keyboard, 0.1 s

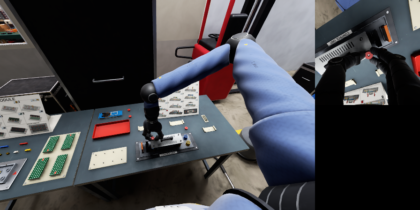R -30 677 406, 0 100 0, -94 0 33, 11, tips 0 -17 176, 15 15 178, -15 16 178. Base. Head -12 43. Camera 776, 0 68 73, 100 0 0

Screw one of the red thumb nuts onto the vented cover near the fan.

> d1 r1 z4 index 0 2 0 middle 0 2 0
